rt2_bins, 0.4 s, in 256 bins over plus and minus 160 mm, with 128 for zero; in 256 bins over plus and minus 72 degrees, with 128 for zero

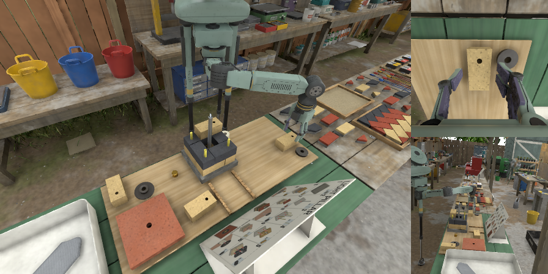R 694 320 92, 0 0 -100, 91 42 0, 70. Base. Camera 1303 -182 715, -70 9 -70, 12 99 1

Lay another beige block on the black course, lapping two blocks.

0 129 126 97 128 128 127 192 128 128 128
